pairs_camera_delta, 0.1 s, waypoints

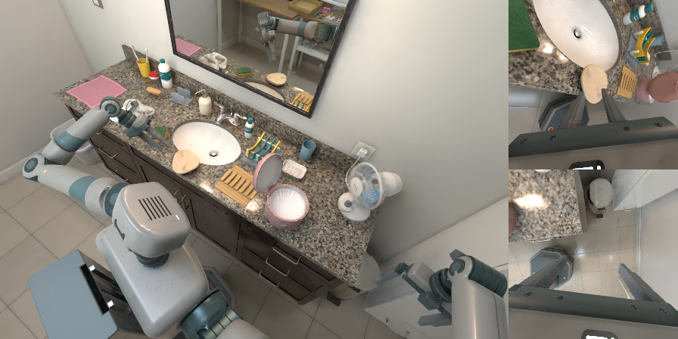R 424 376 691, -11 60 79, 67 63 -39, 128. L -420 -109 1104, 56 54 63, 82 -30 -48, 41. Base. Camera 984, 10 -60 -80

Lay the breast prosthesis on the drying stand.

R: position x=+0 y=+0 z=+0 rotation rx=+0.1 ry=+0.0 rz=+0.0 | L: position x=+3 y=+19 z=+24 rotation rx=-0.5 ry=+5.6 rz=-3.0 | base forward=+0 left=+0 turn_left=+0.0
